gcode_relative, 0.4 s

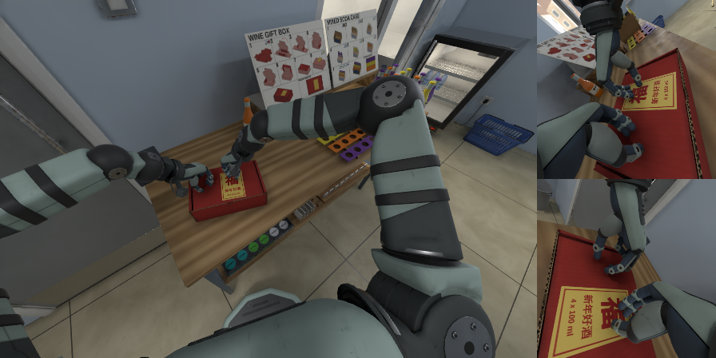R 530 -15 890, -10 -3 -99, 76 64 -10, 16, tips 13 28 104, 18 57 107, 3 55 106, -10 51 102. L 516 84 887, -6 -6 -100, -70 71 0, 20, tips 13 -23 104, 20 -55 105, 6 -57 106, -8 -34 55. Base. Camera 122 -19 1368, 59 -18 -78, -28 -96 0

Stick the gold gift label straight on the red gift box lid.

T1 G91 G1 X-39.6 Y1.3 Z-1.4 A0.0 B0.0 C0.0 S12.5
T1 M100 (index) -0.1 -6.1 -1.0
T1 M100 (middle) 0.7 -3.9 -1.3
T2 G91 G1 X-0.1 Y-0.7 Z0.1 A0.0 B0.0 C0.0 S27.7
T2 M100 (middle) -1.0 0.7 0.7
